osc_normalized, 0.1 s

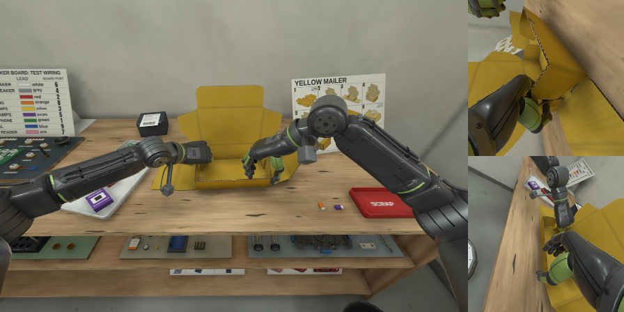R 452 -75 121, 1 0 -100, 40 92 1, 46, tips 15 16 125, 21 77 125, 4 78 125, -13 79 122, -27 80 109. L 614 119 41, 69 11 -71, -16 99 -1, 0, tips 17 -37 106, 19 -50 107, 7 -45 63, -10 -43 56, -22 -42 51. Base. Head 0 39. Camera 105 0 474, 78 0 -63, 0 -100 0

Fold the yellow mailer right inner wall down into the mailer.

[-0.089, -0.022, -0.066, -0.007, -0.007, -0.022, 0.04, 0.000, 0.000, 0.000, 0.000, 0.000, 0.000, 0.000, 0.000, 0.000, 0.000, 0.000, 0.000, 0.000, 0.000, 0.000, 0.000, 0.000, 0.000, 0.000, 0.000, 0.000, 0.99, 0.000, 0.000, 0.000, 0.000, 0.000, 0.000, 0.000, 0.000, 0.000, 0.000, 0.000, 0.000, 0.000, 0.000, 0.000, 0.000, 0.000, 0.000, 0.000, 0.000]
